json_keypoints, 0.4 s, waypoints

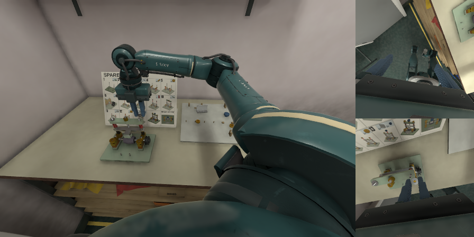R 484 -200 1032, 0 0 -100, -71 -71 0, 19. L 305 178 1164, 0 0 -100, 0 -100 0, 110. Base. Head -42 40. Camera 93 -56 1327, 57 -51 -64, -67 -74 0
{"right": {"points": [483.7, -200.3, 1152.0, 497.3, -186.4, 1032.0, 470.1, -213.6, 1031.9]}, "left": {"points": [305.0, 178.0, 1284.4, 305.3, 112.8, 1164.5, 305.0, 242.8, 1164.3]}, "base": [0.0, 0.0, 0.000], "head": [-0.735, 0.697]}

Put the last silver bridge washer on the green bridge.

{"right": {"points": [488.7, -187.5, 1144.9, 494.8, -178.9, 1024.9, 480.2, -193.2, 1024.9]}, "left": {"points": [304.9, 177.5, 1284.5, 305.2, 112.3, 1164.6, 304.9, 242.3, 1164.4]}, "base": [0.1, 0.1, 0.001], "head": [-0.732, 0.698]}
